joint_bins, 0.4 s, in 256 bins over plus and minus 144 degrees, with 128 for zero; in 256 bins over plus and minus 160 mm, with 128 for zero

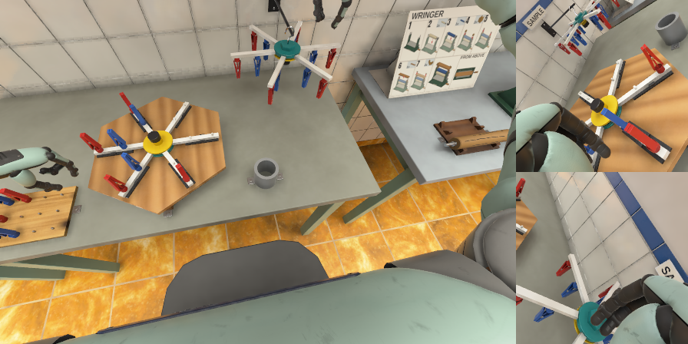R joints 78 69 -47 85 117 -86 24, 580 -265 352, 0 0 -100, 82 57 0, 26, tips 13 20 105, 18 59 105, 3 59 105. L joints -5 75 15 127 111 -77 10, 363 333 204, 1 -2 -100, -73 68 -2, 13, tips 13 -22 104, 13 -58 106, 6 -36 63. Torso joints 278. Base. Camera 106 -13 587, 47 -11 -88, -19 -98 2

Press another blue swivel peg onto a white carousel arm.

128 128 128 128 128 128 128 82 128 128 128 128 128 128 128 128 128 117 123 139 120 128 126 122 40 128 128 128 128 128 128 128 128 128 128 128 128 128
